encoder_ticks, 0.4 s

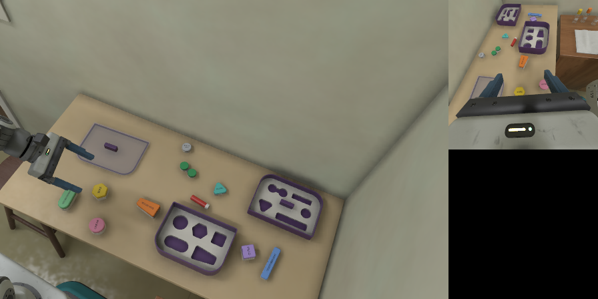R joints -32 9 132 -56 67 -41, 427 28 196, 27 -73 -63, -94 -34 -1, 89. Torso joints 505. Base. Camera 138 -457 1140, 49 18 -85, 47 -88 9
1686,2153,3555,1410,2806,1585,89,505,0,0,2048

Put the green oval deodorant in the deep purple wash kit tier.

1662,2223,3540,1589,2669,1605,89,505,0,0,2048
